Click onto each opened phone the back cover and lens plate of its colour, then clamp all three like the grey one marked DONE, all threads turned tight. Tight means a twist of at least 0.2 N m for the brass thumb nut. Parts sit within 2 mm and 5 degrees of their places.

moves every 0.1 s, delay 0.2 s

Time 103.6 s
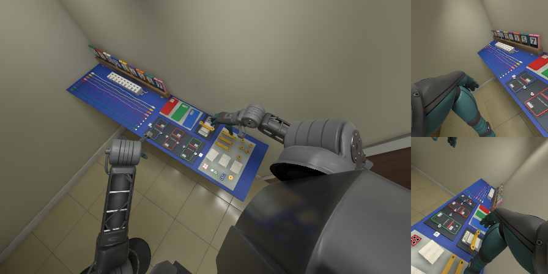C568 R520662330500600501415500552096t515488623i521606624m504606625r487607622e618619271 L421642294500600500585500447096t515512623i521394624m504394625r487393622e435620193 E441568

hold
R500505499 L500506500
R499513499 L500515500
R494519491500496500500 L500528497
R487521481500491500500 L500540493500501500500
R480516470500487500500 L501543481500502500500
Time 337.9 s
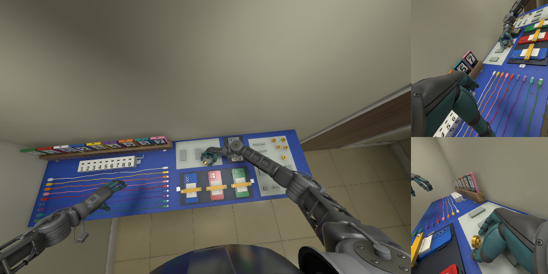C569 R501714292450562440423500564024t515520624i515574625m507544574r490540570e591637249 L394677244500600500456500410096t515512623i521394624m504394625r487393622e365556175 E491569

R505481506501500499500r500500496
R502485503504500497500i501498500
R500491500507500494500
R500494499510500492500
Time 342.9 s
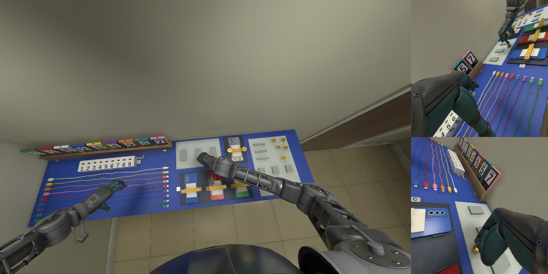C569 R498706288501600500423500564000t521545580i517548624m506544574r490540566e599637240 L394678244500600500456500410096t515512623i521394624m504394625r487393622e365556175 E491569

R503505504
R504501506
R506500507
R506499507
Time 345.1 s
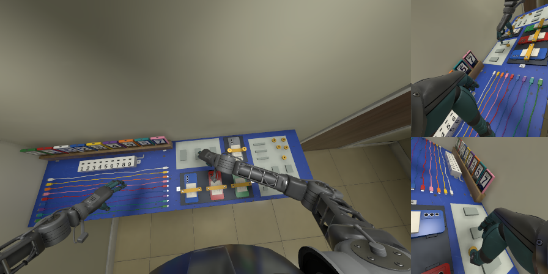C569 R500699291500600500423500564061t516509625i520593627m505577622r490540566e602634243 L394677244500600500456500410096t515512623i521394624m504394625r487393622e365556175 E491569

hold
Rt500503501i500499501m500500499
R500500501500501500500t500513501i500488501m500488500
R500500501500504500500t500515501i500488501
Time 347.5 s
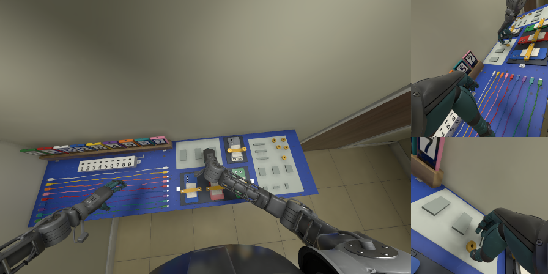C569 R503706295501600500490500600038t515520625i524573626m506573625r490540566e585646226 L394677244500600500456500410096t515512623i521394624m504394625r487393622e365556175 E491569

R500501500500498500500
R500503500500495500500
R500505500500492500500
R500505499500489501500
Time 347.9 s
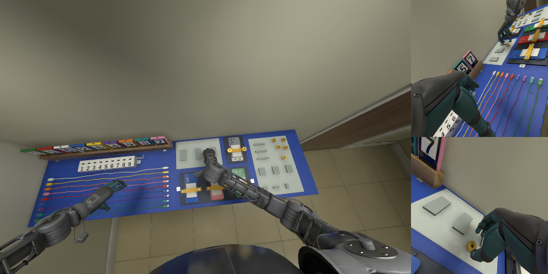C569 R503706295501600501489500599038t515520625i524573626m506573625r490540566e585646226 L394677244500600500456500410096t515512623i521394624m504394625r487393622e365556175 E491569

R500505499499488501500
R500506500499488501500
R499509500500491501500
R500512499500495500500
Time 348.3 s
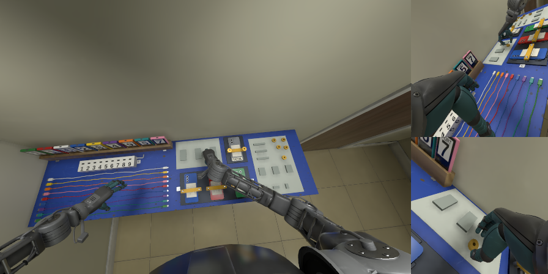C569 R503708295500600500473500596038t515520625i524573626m506573625r490540566e589644228 L394677244501600500456500410096t515512623i521394624m504394625r487393622e365556175 E491569

R500512499500498500500
R499509500
R500505500
hold
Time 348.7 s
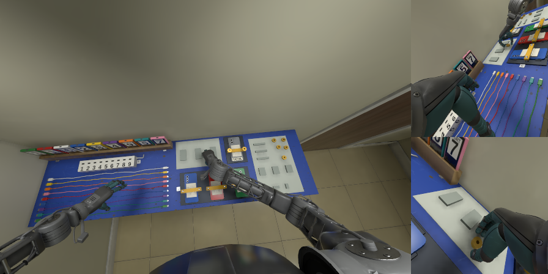C569 R503713295500600500467500594038t515520625i524573626m506573625r490540566e590643229 L394677244500600500456500410096t515512623i521394624m504394625r487393622e365556175 E491569

hold
Rt500507500i500494500m500496501
hold
Rt500507500i500494500m500495500
Rt500506500i500494500m500494500
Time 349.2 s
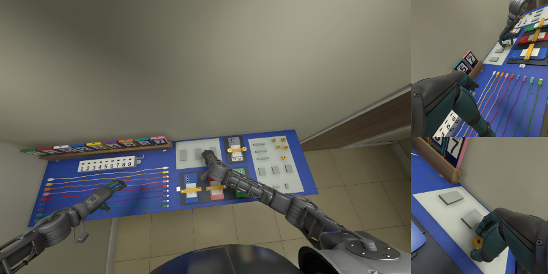C569 R503714295500600500467500594037t515521625i524572626m506573625r490540566e590644229 L394677244500600500456500410096t515512623i521394624m504394625r487393622e365556175 E491569

Rt500506500i500494500m500494500
Rt500505500i500494500m500494500
Rt500503499i500497499m500498499
R500501500t501508497i499496498m500497498r500500499
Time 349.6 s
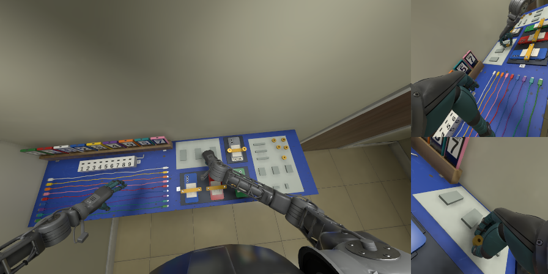C569 R503714295500600500467500594023t515528625i524565626m506566626r490540566e590644229 L394677244500600500456500410096t515512623i521394624m504394625r487393622e365556175 E491569

Rt501514496i499495498m500495497r500500497
Rt501516495i499493498m500494497
Ri499493498m500494498r500500497
Rt501514496r500500497
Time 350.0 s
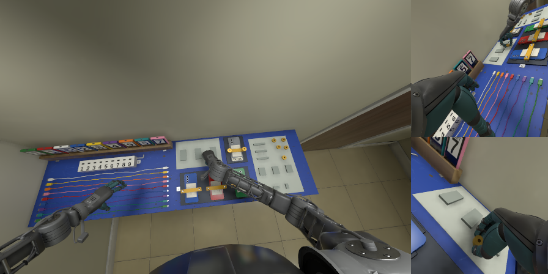C569 R503714295500600500467500594021t515529624i524564625m506565625r490540565e590644229 L394677244500600500456500410096t515512623i521394624m504394625r487393622e365556175 E491569

hold
Rm500493497r500500497
hold
R500499500r500501497
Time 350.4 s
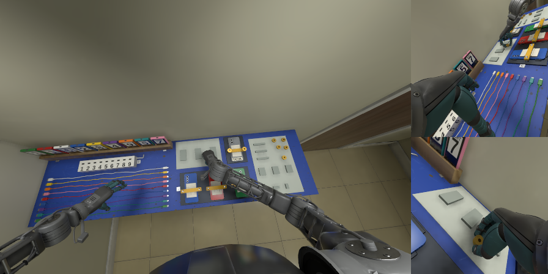C569 R503714295500600500467500594020t515530624i524564625m506565625r490540561e590644229 L394677244500600500456500410096t515512623i521394624m504394625r487393622e365556175 E491569

R500494500e503498504
R500488500
R499480499500499500500r500501498
R497474497500498500500
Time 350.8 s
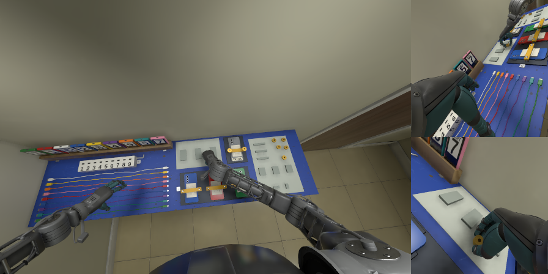C569 R503713295500600500467500594020t515530624i524563625m506565625r490541558e590643230 L394677244500600500456500410096t515512623i521394624m504394625r487393622e365556175 E491569

R493468492500496500500
R488466487500493500500t502513496r500501499
R481476477500488500500
R475489469500485500500
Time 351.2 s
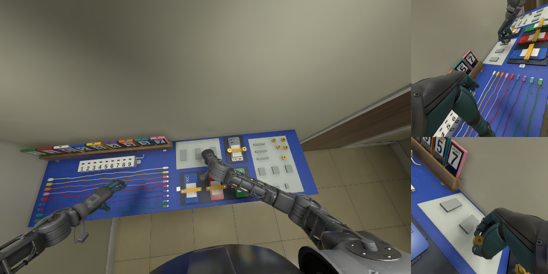C569 R502703293499600500464500593020t515530624i524563625m506565625r490542556e592642230 L394678244501600500456500410096t515512623i521394624m504394625r487393622e365556175 E491569

R471497465500483500500
R470499464500482500500e493502505
R470500464500482500500
R471500464500482500500
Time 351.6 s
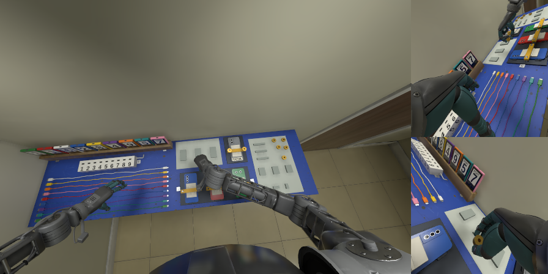C569 R492696282500600500446500584020t516530624i524563625m506565625r490543556e592643230 L394678244500600500456500410096t515512623i521394624m504394625r487393622e365556175 E491569

R470500463499481500500
R470500465499482500500
R474502469500484501500
R478505473500487501500
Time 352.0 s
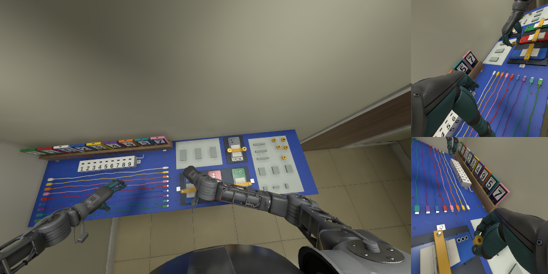C569 R479696266500600500425500567020t516530624i524563625m506565625r490543556e587644232 L394677244500600500456500410096t515512623i521394624m504394625r487393622e365556175 E491569

R486510481500491500500
R491511489500495500500
R497508496
R499503499
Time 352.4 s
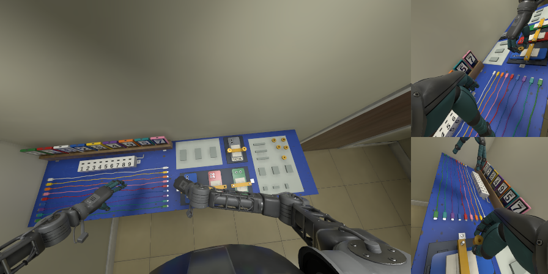C569 R470698255500600500414500551020t516530624i524563625m506565625r490543556e581645233 L394677244500600500456500410096t515512623i521394624m504394625r487393622e365556175 E491569

hold
hold
R499502495t501515496i498492498m500493498
R498504490499499500500t501517495i498491497m499492497
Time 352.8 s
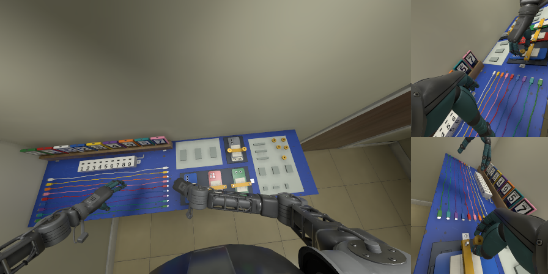C569 R469701254500600500413500549020t516530624i524563625m506565625r490543556e580645233 L394677244500600500456500410096t515512623i521394624m504394625r487393622e365556175 E491569

R498506489
R498507492500500500500t501512497i499493498m500494498
R499507496
R500506498
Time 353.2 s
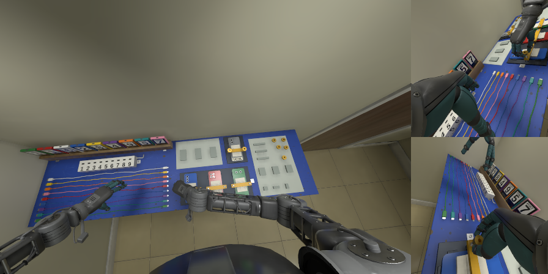C569 R468702251500600499413500549019t515530624i524563625m506565625r490543556e580646231 L394677244500600500456500410096t515512623i521394624m504394625r487393622e365556175 E491569

R500503500
R500501500
Rt501513496
Rt501513497
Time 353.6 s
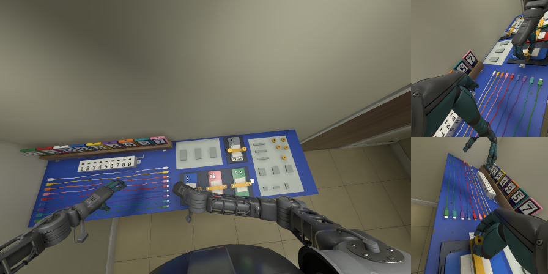C569 R468705250500600500413500549020t515529624i524563625m507565625r490543556e579646230 L394677244500600500456500410096t515512623i521394624m504394625r487393622e365556175 E491569

R500500500500504500500t501512497
R499499501500522500500e490505474
R499499501500543500500i498494498
R499498502500554500500t501512497m499495498e463505441
R499498503500550499500t501509498i499496499m499496499
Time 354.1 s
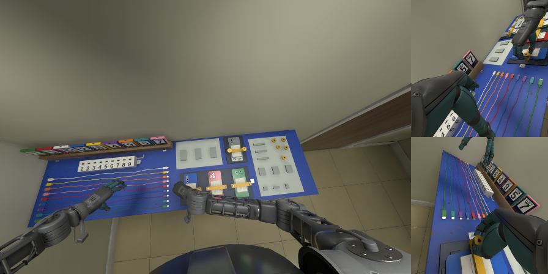C569 R468705250500600499420500560020t515529624i524563625m507565625r490543556e578647226 L394677244501600500456501410096t515512623i521394624m504394625r487393622e365556175 E491569

R500498502501514499500t501503500i500498500m500498500
R500498501501474500500t501499500i501501500m501501500e521500524
R502499501501453500500t501497500i501504500m501503500
R501500500501449501500t499495500i500506500m500506500e533494559
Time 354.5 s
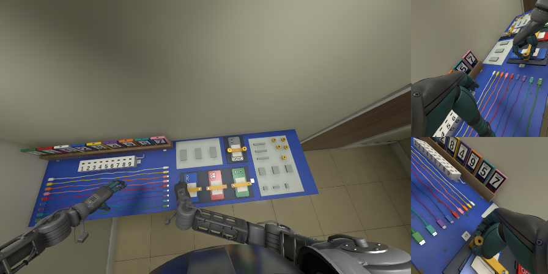C569 R467705250500600499464501593020t515529625i524562625m506565626r490543556e566648208 L394677244500600500456500410096t515512623i521394624m504394625r487393622e365556175 E491569

R500500499500448501500t499494499i500508500m500506500r500498504
R502500501500448500500t499496499i499505500r500497506
R502500501499449500500r500498508
R501501501499451500500
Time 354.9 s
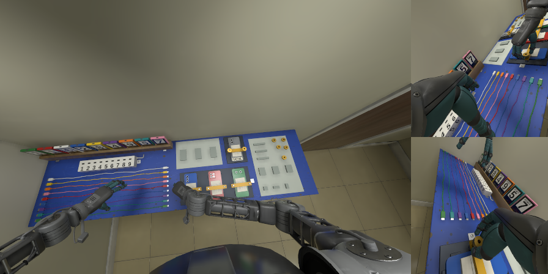C569 R468704250500600500412500548031t516524625i524569625m507570626r490542556e579646231 L394678244500600500456500410096t515512623i521394624m504394625r487393622e365556175 E491569

R501500502499452501500r500500504
R501500502499453501500
R501500502499453500500
R500500501499452500500r500500501
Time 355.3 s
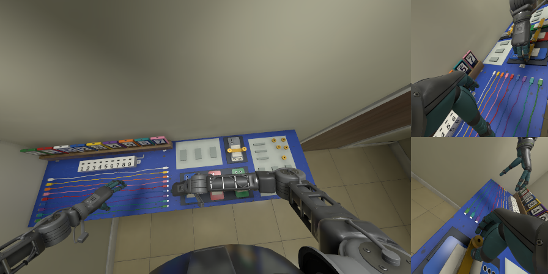C569 R468704250500600501402500479035t515522624i524571625m507572625r490540564e578635259 L394678244500600500456500410096t515512623i521394624m504394625r487393622e365556175 E491569

R499499500499450500500
R499499500499449500500
R499499499499462500500
R500499500499482500500
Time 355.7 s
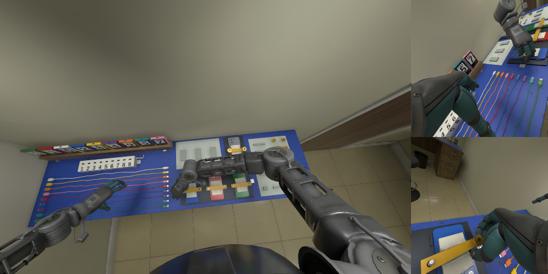C569 R468704250500600501438500421035t515522624i524571625m507572625r490540566e563625273 L394678244500600500456500410096t515512623i521394624m504394625r487393622e365556175 E491569

hold
hold
R498500499
R496500493
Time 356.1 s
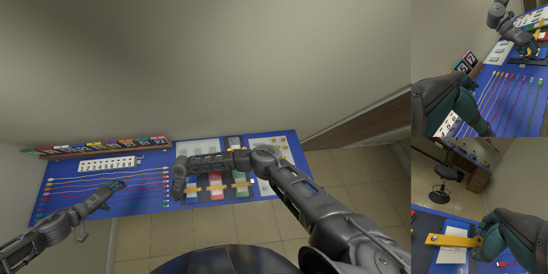C569 R468704250500600499469499405035t515522624i524571625m507572625r490540566e554623274 L394678244500600500456500410096t515512623i521394624m504394625r487393622e365556175 E491569

R496501487
R500501486
R506501488t500503500
R507501488500500500500
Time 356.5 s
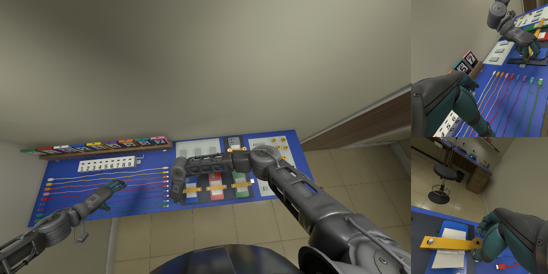C569 R467704248500600500468500405037t515520624i524571625m507572625r490540566e553624273 L394678244500600500456500410096t515512623i521394624m504394625r487393622e365556175 E491569

R504501486t503509500
R498500486t503511500
R493500488t501513499
R488500493t498513499
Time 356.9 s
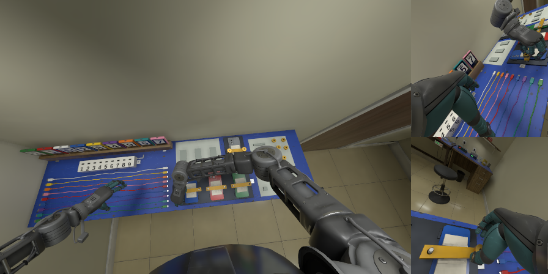C569 R469705244500600500468500405042t515514625i524571625m507572625r490540566e555624273 L394678244501600500456501410096t515512623i521394624m504394625r487393622e365556175 E491569

R485499498t495511498
R485499503t492507499
R486499507t490502499
R491500512t491496500
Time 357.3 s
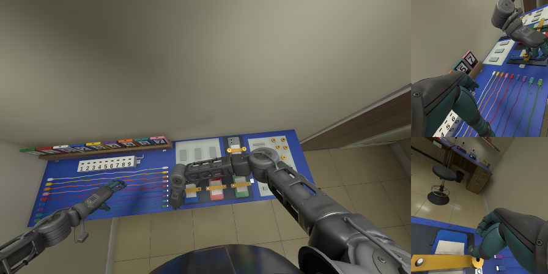C569 R466705241500600500468500405029t523528624i524571625m507572625r490540566e552625271 L394678244501600500456500410096t515512623i521394624m504394625r487393622e365556175 E491569

R497501513t493493501
R503501511t496491501
R507501509t499491502
R511501507t501489502
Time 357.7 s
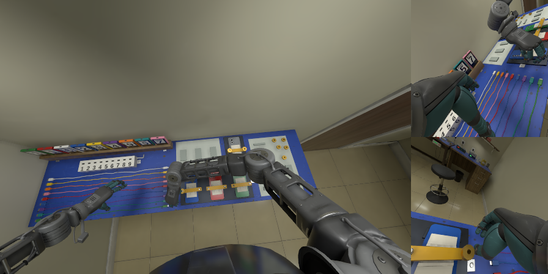C569 R462704244500600500468500405025t512531623i524571625m507572625r490540566e549625271 L394677244500600500456500410096t515512623i521394624m504394625r487393622e365556175 E491569

R514501503t504490502
R515501498t507492501
R513501493t510496501
R509501489t511501500
